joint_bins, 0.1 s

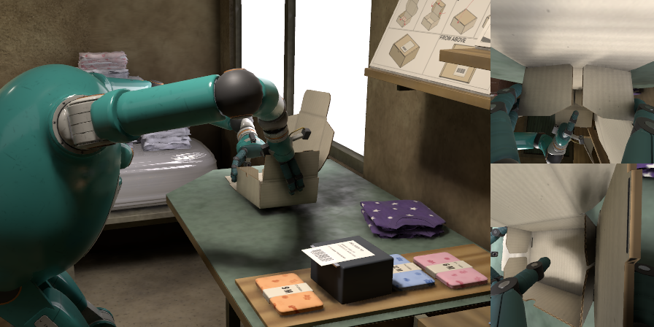R joints 121 71 -96 110 -92 45 -21, 567 -107 89, 35 36 -87, 7 -93 -36, 71, tips 0 -42 145, 12 46 146, -12 46 146. L joints 86 62 -70 82 -31 52 4, 559 67 50, -5 -89 -45, 100 -6 1, 126, tips 0 91 135, 12 -78 143, -12 -79 143. Torso joints 390. Base. Camera -38 -1553 571, 31 91 -27, 95 -32 0

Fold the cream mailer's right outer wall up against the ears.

111 136 141 123 163 115 87 205 128 125 128 128 133 128 128 133 127 128 128 128 128 128 128 128 255 128 128 128 128 128 128 128 128 128 128 128 128 128
